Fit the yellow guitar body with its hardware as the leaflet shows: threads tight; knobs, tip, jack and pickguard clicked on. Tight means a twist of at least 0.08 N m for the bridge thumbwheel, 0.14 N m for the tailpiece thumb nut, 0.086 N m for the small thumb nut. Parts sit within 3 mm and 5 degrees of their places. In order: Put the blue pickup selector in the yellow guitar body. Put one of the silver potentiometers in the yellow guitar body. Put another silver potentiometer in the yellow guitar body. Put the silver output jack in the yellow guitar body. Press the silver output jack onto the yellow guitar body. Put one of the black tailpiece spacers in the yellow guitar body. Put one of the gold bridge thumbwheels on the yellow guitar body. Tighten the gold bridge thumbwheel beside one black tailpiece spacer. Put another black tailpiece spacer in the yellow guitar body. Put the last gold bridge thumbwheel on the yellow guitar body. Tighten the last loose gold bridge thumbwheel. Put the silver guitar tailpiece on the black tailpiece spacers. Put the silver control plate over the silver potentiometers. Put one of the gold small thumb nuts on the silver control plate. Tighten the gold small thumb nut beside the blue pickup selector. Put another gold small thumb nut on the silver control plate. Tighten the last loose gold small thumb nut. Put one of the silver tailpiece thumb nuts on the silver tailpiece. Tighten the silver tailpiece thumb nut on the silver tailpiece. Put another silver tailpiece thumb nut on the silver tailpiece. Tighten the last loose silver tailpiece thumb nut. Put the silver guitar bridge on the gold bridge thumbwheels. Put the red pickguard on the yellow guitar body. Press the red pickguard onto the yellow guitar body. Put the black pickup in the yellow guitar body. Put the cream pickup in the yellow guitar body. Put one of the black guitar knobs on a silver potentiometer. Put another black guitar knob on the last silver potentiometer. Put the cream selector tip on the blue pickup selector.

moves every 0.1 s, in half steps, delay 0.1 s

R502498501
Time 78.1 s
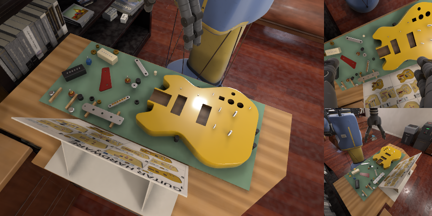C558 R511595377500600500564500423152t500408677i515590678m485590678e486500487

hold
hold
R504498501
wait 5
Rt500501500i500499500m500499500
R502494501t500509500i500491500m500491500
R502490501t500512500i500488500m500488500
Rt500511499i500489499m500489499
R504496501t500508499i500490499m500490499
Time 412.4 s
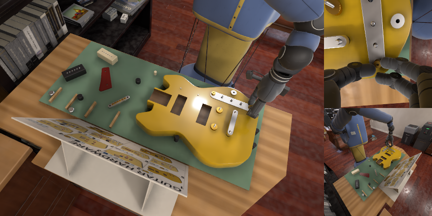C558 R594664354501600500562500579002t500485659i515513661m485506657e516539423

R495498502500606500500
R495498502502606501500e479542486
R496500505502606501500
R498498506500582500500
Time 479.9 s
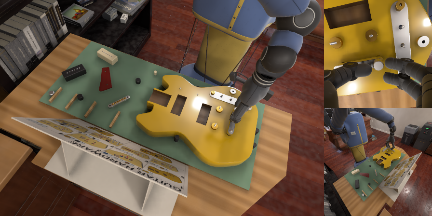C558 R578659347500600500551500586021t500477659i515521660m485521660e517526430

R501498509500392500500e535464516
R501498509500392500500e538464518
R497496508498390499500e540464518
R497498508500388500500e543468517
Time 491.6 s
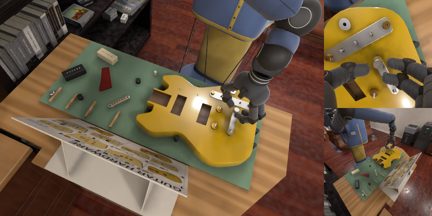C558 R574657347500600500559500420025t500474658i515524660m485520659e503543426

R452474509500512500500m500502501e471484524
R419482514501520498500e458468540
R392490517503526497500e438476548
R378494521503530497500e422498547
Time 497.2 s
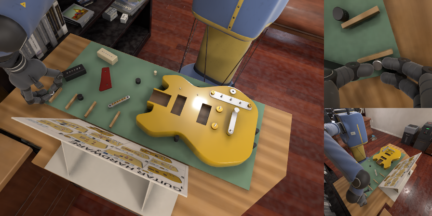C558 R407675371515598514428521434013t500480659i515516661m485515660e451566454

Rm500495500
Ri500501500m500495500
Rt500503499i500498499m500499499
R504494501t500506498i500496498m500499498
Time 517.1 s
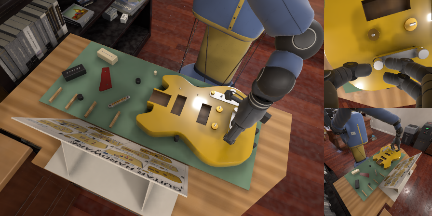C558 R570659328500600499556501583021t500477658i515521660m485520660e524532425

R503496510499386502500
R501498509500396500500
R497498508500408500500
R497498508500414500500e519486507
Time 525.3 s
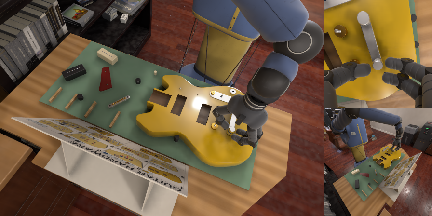C558 R567659327500600500581500441022t500476658i515522660m485520660e514543421

R508498501500390500500
R509496503498388499500
R509496503498386499500e540460514
R507496505500386500500
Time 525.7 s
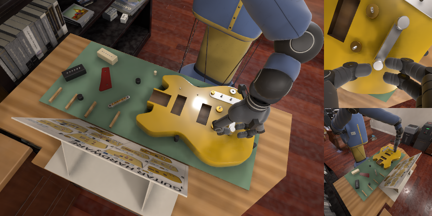C558 R569659327500600500599500516021t500477659i515521660m485521660e521536423

R506496506499382502500
R506496508497382501500
R504496508498392499500e538466513
R504498508500408500500
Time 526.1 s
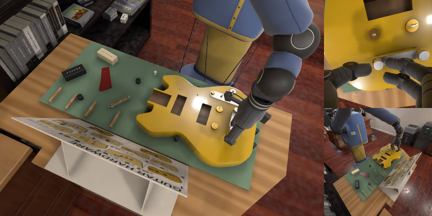C558 R570659328500600500553500585021t500477659i515521660m485521660e530527427

R502498507500414500500e516490503
R500498506498416499500e499498502
R497498508498416499500e489504500
R499498508500414500500e496502501
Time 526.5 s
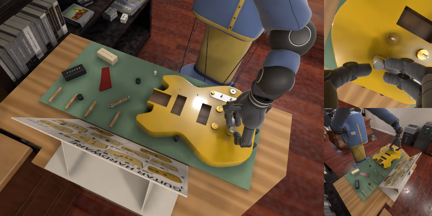C558 R570659329500600500489500599021t500477659i515521660m485521660e535522429

R500498506500414500500e496504499
R498498506499416502500e497502497
R496498505499416502500e498502499
R496498505500416500500e496504499
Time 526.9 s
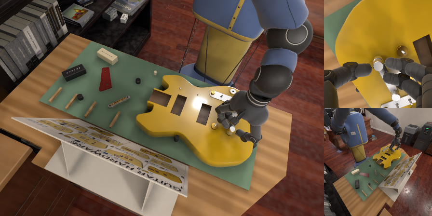C558 R570659330500600500433500574021t500477659i515521660m485521660e534522430

R497498503500418500500e502500501
R497498503500418500500e501500498
R497498503499418502500e503500499
R495498502500418500500e499506497
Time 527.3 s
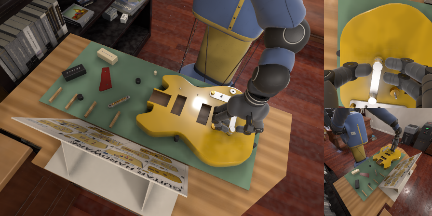C558 R569659331501600500403501522021t500477659i515521660m485521660e535521430

R496498501500418500500e499506497
R496498501500418500500e496508494
R496498499499418502500e492510493
R498498499499444502500
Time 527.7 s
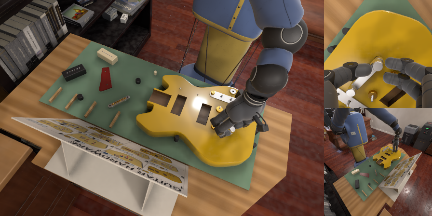C558 R568660331501600500407501463021t500477659i515521660m485521660e535521431

hold
R501498503500496500500
hold
Rt500503500i500497500m500498500
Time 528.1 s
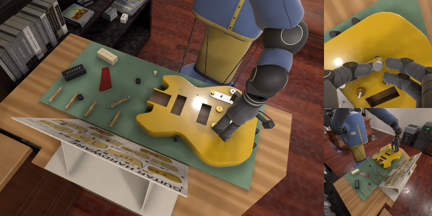C558 R567660330500600500419500441021t500477659i515521660m485521660e535521430

R502498501t500506500i500495500m500495500
R502498501500502500500i500495500e486512493
Rt500499500i500495500m500495501e481514493
R499498502500502500500i500499499m500495500
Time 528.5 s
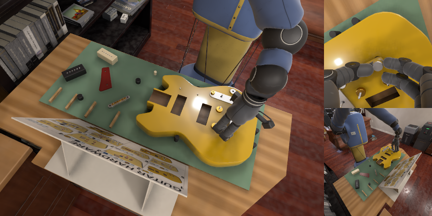C558 R567660331500600500419500441014t500481659i515518661m485517660e534521430

R501498503500502500500i500500499m500495500
Rm500495500
R503498503500510500500m500495500
R503498503500524500500t500502500m500500499
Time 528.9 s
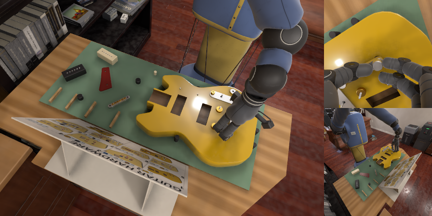C558 R567660331501600500418500443013t500479659i515517660m485511660e532522430

R505498504500558500500t500505498i500497499m500499498
R507498505501592498500t500507497i500495498m500498498
R508498503501612498500t500507496i500494497m500496498
R508498501500614500500
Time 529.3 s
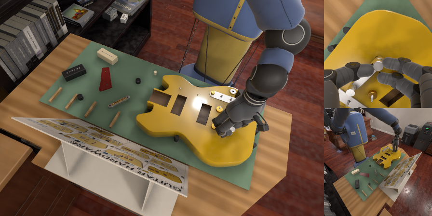C558 R568660331501600500405501469009t500481658i515517660m485509659e527525429

R508498501502612501500t500507497i500493497m500497499
R507498498502612501500i500492497
R507498498500614500500m500498500
R505498498500612500500
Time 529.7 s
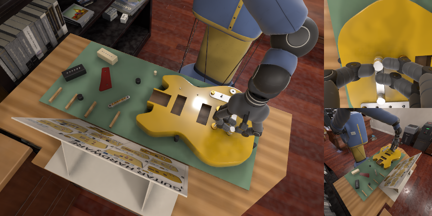C558 R570660331501600500418501558006t500482658i515517660m485505657e518535425

R503498497501610498500
R503500497503608499500e483546481
R501500496503606499500
R501498496500606500500
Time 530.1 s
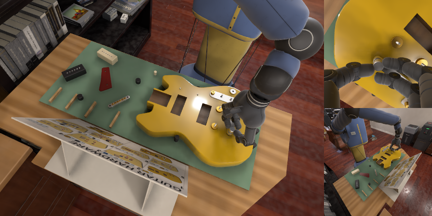C558 R570660329501600499486501599006t500482658i515516660m485504657e512544421

R499500496500608500500
R499498497500608500500
R499498497501606498500e489540488
R498500499501604498500
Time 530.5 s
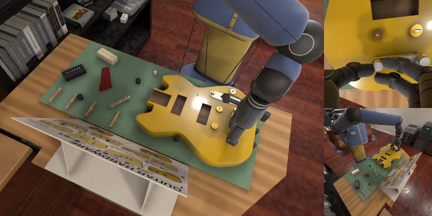C558 R570659328501600499560500580005t500482658i515516661m485504657e509553418

R496498499500604500500
R496498499502604501500
R497498501501602498500
R497500501501600498500t500507497i500490496m500499500e490530492
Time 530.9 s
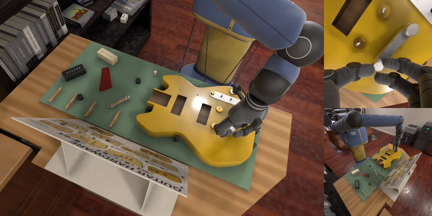C558 R569659327501600500599499516005t500483658i515517661m485504657e506561417

R497500503500600500500e496518494
R499500504502598501500e499510497
R499500504500598500500e499508497
R498500506500598500500e496506501
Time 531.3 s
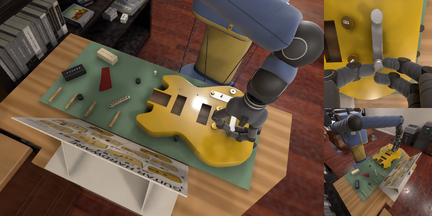C558 R567659328501600500584499446005t500483659i515517661m485503657e504564416

R498500506500596500500e496504501
R500500506501598498500e496504501
R500500506501598498500e496504501
R500500506501598498500e496506499
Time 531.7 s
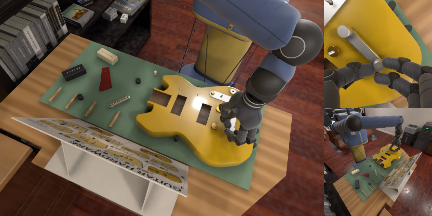C558 R567660329501600499528499404005t500483659i515517661m485503657e502564417

R502500507500596500500e498502499
R502500505500570500500i500489495
R501498503500532500500
hold
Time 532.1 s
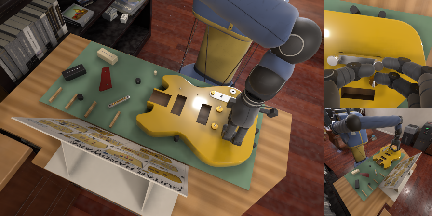C558 R567660330501600499465500406005t500483659i515517661m485503657e501564417

R502500501500500500500
hold
Rt500506497i500490495
R500498500t500503499i500496498e509490499
R500498500502494501500t500499500i500501500e513484500
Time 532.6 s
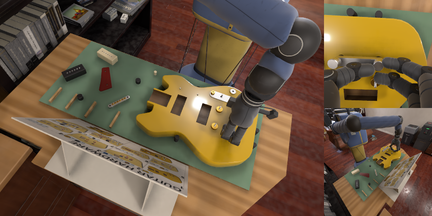C558 R567660330501600499462500408005t500483659i515516661m485503657e501565417

R501498498499468502500t500498500i500502500m500502500e525448509
R501498496499434502500t500497500i500503500m500504500e533430514
R501494496500412500500t500497499i500504500m500505500e532442511
R502494494500402500500t500494499i500506499m500514501
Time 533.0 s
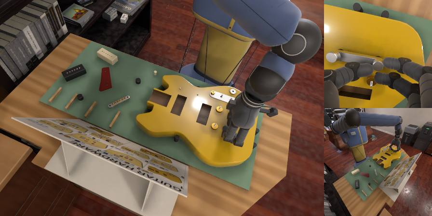C558 R566660329500600500484500401009t500480659i515518661m485505657e506555419

R501496492500398500500t500498500i500503499m500513502e528468506
R502496494500402500500i500500499m500511502e530468504
R505496498500408500500
R507496498498412499500t500501500
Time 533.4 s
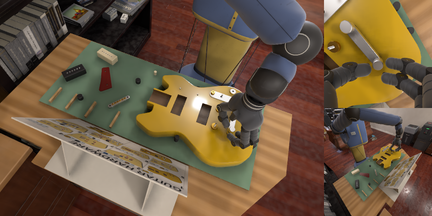C558 R567659328500600501553500415021t500477659i515523660m485518659e512546421

R507498498498406499500i500499500m500501501
R506498500500398500500
R508496501500390500500
R510496501498388499500
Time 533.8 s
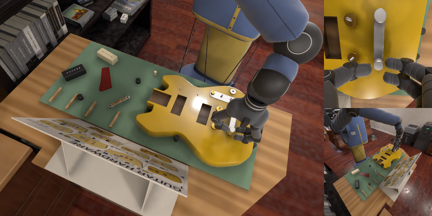C558 R568659327501600501595500469021t500477659i515521660m485521660e517540422

R509496503498386499500e538462511
R507496505498386499500e545460511
R507496505500384500500
R506498506498382499500
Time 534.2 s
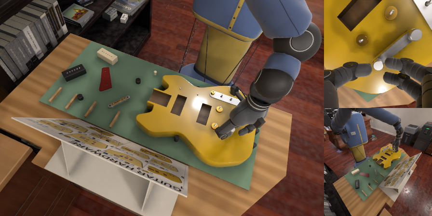C558 R569659327501600500587499549021t500477659i515521660m485521660e525531425

R506498508498390499500
R503496510498402499500
R502496507498410499500e519486507
R500496506500414500500e508494503
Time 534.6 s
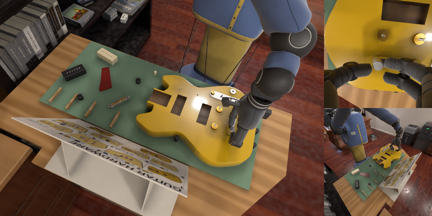C558 R570659329500600500525499597021t500477659i515521660m485521660e534524428

R499498508500416500500e494504498
R500500506500416500500e496502499
R498500506498416499500e496502499
R498496506498414499500e496502499
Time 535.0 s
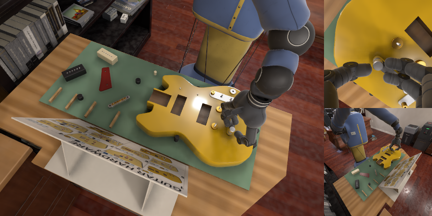C558 R570659330501600500464500593021t500477659i515521660m485521660e534523429

R497496508500414500500e500502500
R496498505499418502500e503500499
R497498503500418500500e504500499
R497498503500418500500e497504497
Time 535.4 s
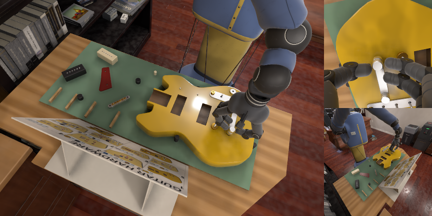C558 R569659331500600500416500555021t500477659i515521660m485521660e535521430

R497498503500416500500e499504497
R495498502500418500500e499504497
R496498501500418500500e499504497
R496498501498418499500e499504497
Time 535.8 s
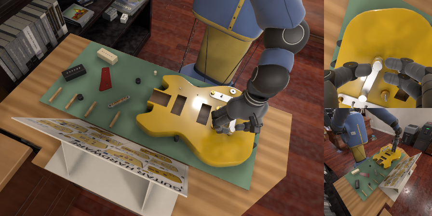C558 R568659331501600501400501497021t500477659i515521660m485521660e535521430

R496498499498418499500e497506497
R497498501499436502500e499508496
R500498500500468500500
R502498501500490500500
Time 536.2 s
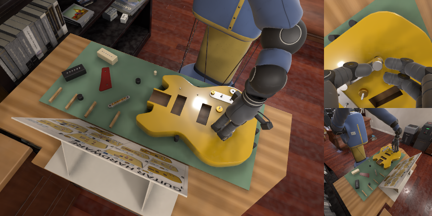C558 R567660331501600500417500445021t500477659i515521660m485521660e535521430

hold
hold
R501498503500502500500t500505500i500495500m500495500
Re487510493
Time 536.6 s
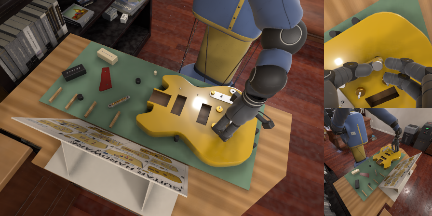C558 R567660330501600500419501441021t500477659i515521660m485521660e535521430

R501498503500502500500t500505500i500495500m500495500
Rt500498500i500495500m500495500
R503498503499502502500i500501500m500495500
R503498503499504502500i500501500m500495500
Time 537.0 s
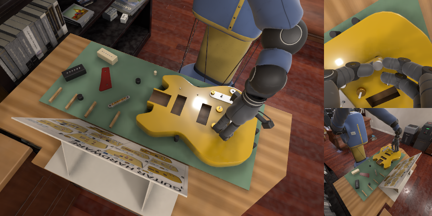C558 R567660331501600500419501442013t500481659i515516660m485515660e533521430

R503498503500514500500m500495500
R503498503500528500500m500495500
R505498504500562500500t500504499i500497499m500499499
R507498505500594500500t500507497i500495498m500499498
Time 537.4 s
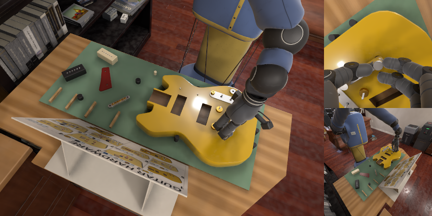C558 R567660331500600500413500451012t500479659i515518661m485509660e532522430

R508498503500610500500t500508496i500493497m500497497
R508498501500612500500
R508498501500614500500t500507497i500493497m500497499
R507498498500614500500i500492497
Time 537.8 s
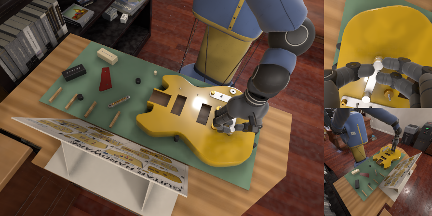C558 R569660331500600500403500523007t500482658i515517660m485506658e523529427

R507498498500612500500t500508497m500498500
R505500498500612500500
R505500498500612500500
R503500497500610500500
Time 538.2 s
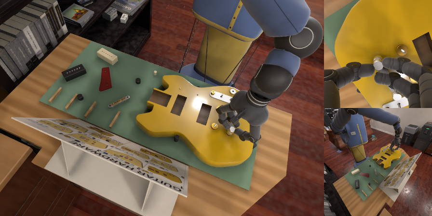C558 R570659330500600499450501587005t500482659i515517661m485504657e516539423

R501500496501608498500e485544482
R501500496501608498500
R499500497500606500500
R499500497500604500500
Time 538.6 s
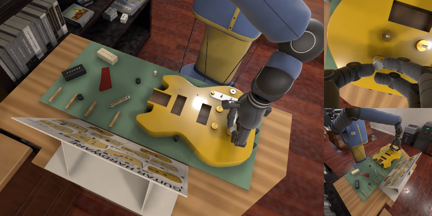C558 R570659329501600499528501596005t500483659i515517661m485504657e511548420

R498500499500576500500
R499500502500536500500
hold
hold
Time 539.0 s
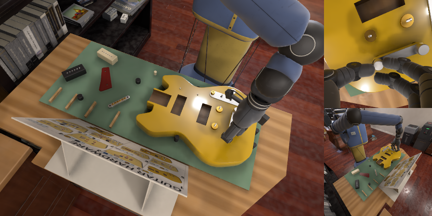C558 R570659328500600499573500568005t500483659i515517661m485504657e509554418

R503500503e509496499
R503500503501500498500t500511493i500488494m500497498e513488500
Rt500516490i500484491m500493496e510486501
R503500503500502500500e513486500
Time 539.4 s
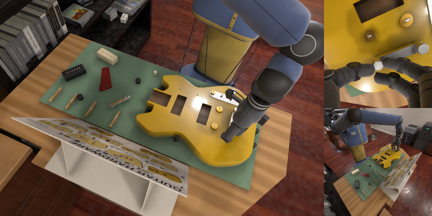C558 R570659328500600500574500567005t500483659i515517661m485503657e510552418

R503500503500516500500t500517490i500482491m500494498e516482502
R503500503500530500500m500497499e513488500
R503500503500538500500
R503502503500540500500e505502498
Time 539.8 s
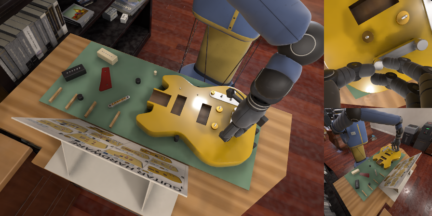C558 R569659328501600500581499558001t500483659i515517661m485497655e512548419

R503502503500538500500e508494501
R503502503500538500500
R503502503500538500500
R503502503500540500500e496516494
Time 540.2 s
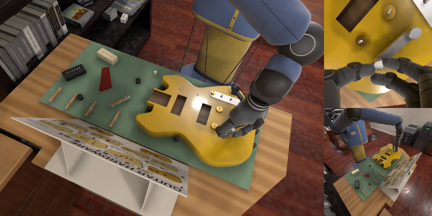C558 R569659327500600500595499532001t500484659i515517661m485497655e513548419

R503502503500540500500e507498498
R503502503500540500500e508494501
R503502503500538500500
R505502504500536500500
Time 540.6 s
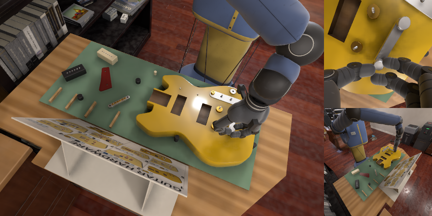C558 R568659327501600500600499502001t500484659i515517662m485497655e512548420

R506504502500522500500
R506504502500508500500
hold
hold
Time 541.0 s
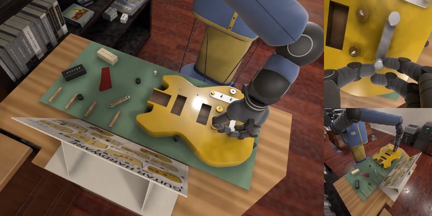C558 R568659327501600500599499485001t500484659i515517662m485497655e511550419

R506502502500510500500e503504497
R506502502500522500500e505500498
R506502502500518500500
hold
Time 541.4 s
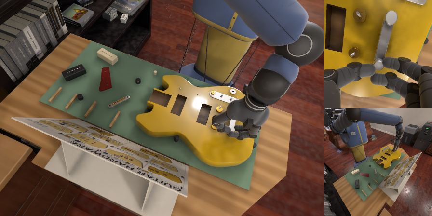C558 R568659327501600501597499477001t500484659i515517662m485497655e511549419

hold
R506502502497508501500
R506502502497516501500
R506502502500520500500e501506496
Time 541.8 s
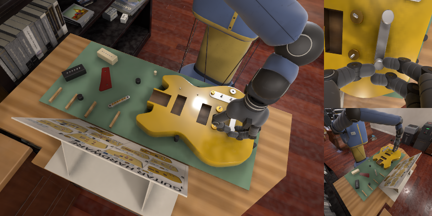C558 R568659327501600500596499471001t500484659i515517662m485497655e511549419

R508502503500520500500e510498497
R508504501500514500500e509496499
Re507502498
hold
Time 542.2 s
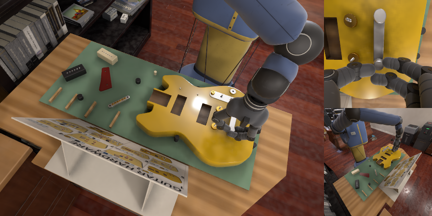C558 R567659328501600500591499459001t500484659i515517661m485497655e511548420

R508502501
Ri500481490
R508500501499508502500
R506500502499516502500
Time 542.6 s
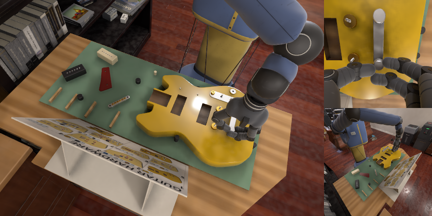C558 R567659328501600500591499458001t500484659i515517661m485497655e511548420

R506500502500520500500
R506500500500520500500e503502499
R508500501500514500500
R508500501
